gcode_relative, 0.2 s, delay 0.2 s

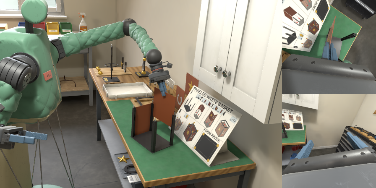R 347 -628 340, 100 3 -7, 6 -91 42, 110. L 762 28 274, 35 -39 -85, -75 -66 0, 2. Camera 726 -1423 846, -6 93 -37, 100 8 5

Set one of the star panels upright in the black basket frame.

T2 G91 G1 X-0.4 Y-0.2 Z-32.1 A0.0 B0.0 C0.0 S0.0
